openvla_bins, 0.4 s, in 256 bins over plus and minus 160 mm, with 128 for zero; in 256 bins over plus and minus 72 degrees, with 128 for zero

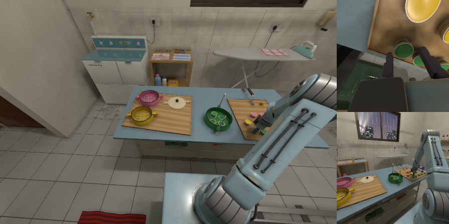R 565 124 728, 0 67 74, 81 -43 39, 51. Base. Camera 675, 0 -67 -74

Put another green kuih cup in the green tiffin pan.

129 135 138 128 128 128 181 128 128 128
